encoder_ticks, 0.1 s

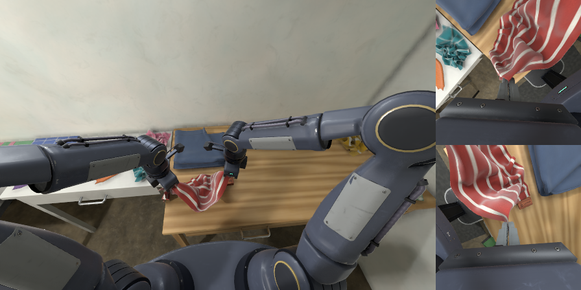R joints -7 24 22 116 -38 52 -21, 401 -91 1034, 9 1 -100, 95 -29 8, 3. L joints -28 15 -9 123 -26 46 -14, 373 142 1034, 9 0 -100, -77 -64 -7, 2. Torso joints 586. Base. Head -6 49. Camera 66 -8 1598, 65 -6 -76, -10 -100 0
1972,2324,2301,3363,1620,2643,1814,3,1731,2220,1940,3449,1750,2571,1894,2,586,0,0,2048,1984,2603

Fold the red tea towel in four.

1969,2262,2318,3327,1664,2709,1802,2,1723,2164,1957,3397,1756,2663,1849,0,586,0,0,2048,1984,2603
